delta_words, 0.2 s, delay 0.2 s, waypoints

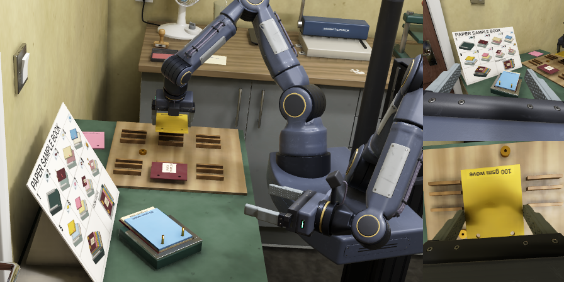R -47 866 1857, -3 91 41, 100 0 6, 99. L 165 695 1149, -88 7 47, 47 10 88, 110. Base. Camera 966, 4 44 89, 100 -9 0

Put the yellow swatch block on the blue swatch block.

R up 6 near 96 ccw 7 close 11 L down 1 near 1 B500500500
